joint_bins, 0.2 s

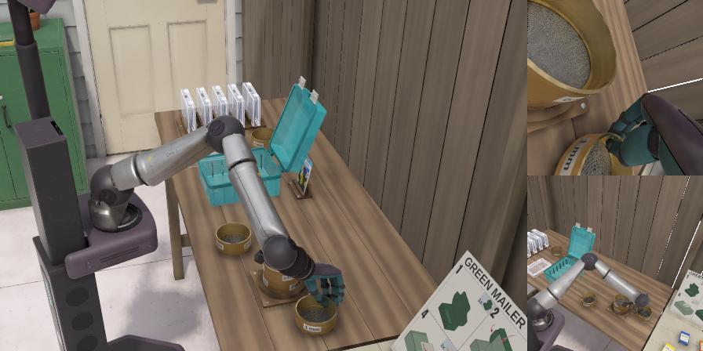R joints 33 62 -55 80 -82 -73 39, 415 -506 33, 13 -34 -93, 94 35 1, 0, tips 15 41 123, 19 52 126, 4 52 124, -12 48 122, -27 50 109. Torso joints 645. Base. Camera -308 -1398 1117, 44 72 -53, 86 -51 0

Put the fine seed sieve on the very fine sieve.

125 121 122 127 119 123 134 0 128 128 129 128 128 128 128 128 128 129 125 127 128 127 128 128 128 128 128
